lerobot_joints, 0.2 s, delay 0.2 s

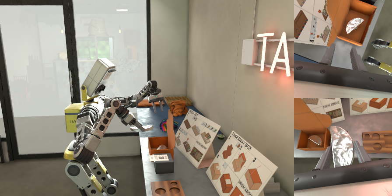R joints 17 70 28 135 -96 95 26, 379 -332 303, 70 15 -69, 21 -98 0, 55. L joints 79 29 -46 88 -98 101 -28, 518 101 273, 20 -41 -89, -97 -18 -13, 40. Torso joints 388. Base. Camera 366 -1575 757, 4 97 -22, 100 -4 -2
{"right_j1.pos": 16.7, "right_j2.pos": 70.4, "right_j3.pos": 28.0, "right_j4.pos": 134.5, "right_j5.pos": -96.5, "right_j6.pos": 95.4, "right_j7.pos": 26.3, "right_grip.pos": 50, "left_j1.pos": 79.3, "left_j2.pos": 28.6, "left_j3.pos": -45.6, "left_j4.pos": 87.8, "left_j5.pos": -97.6, "left_j6.pos": 101.5, "left_j7.pos": -27.7, "left_grip.pos": 36, "t1.pos": 387.8, "forward.pos": 0.0, "left.pos": 0.0, "turn_left.pos": 0.0}

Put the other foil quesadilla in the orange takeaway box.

{"right_j1.pos": 12.2, "right_j2.pos": 60.1, "right_j3.pos": 13.6, "right_j4.pos": 134.5, "right_j5.pos": -102.5, "right_j6.pos": 83.6, "right_j7.pos": 8.8, "right_grip.pos": 47, "left_j1.pos": 89.1, "left_j2.pos": 15.6, "left_j3.pos": -59.0, "left_j4.pos": 53.6, "left_j5.pos": -99.8, "left_j6.pos": 105.1, "left_j7.pos": -51.6, "left_grip.pos": 36, "t1.pos": 389.0, "forward.pos": -0.2, "left.pos": -0.1, "turn_left.pos": 0.0}
